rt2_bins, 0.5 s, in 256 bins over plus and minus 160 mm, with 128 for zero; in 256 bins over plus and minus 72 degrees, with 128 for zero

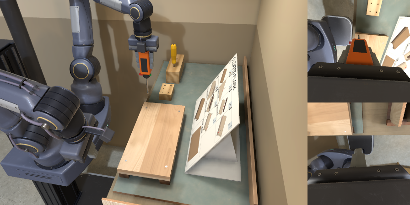R 319 -291 261, 0 31 -95, 0 -95 -31, 0. L 338 201 252, 0 -2 -100, 100 1 0, 42. Base. Camera 618 -713 798, -21 76 -61, 97 23 -6

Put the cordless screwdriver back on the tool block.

0 128 128 128 128 128 128 252 127 241 131 128 128 128 181 128 128 128
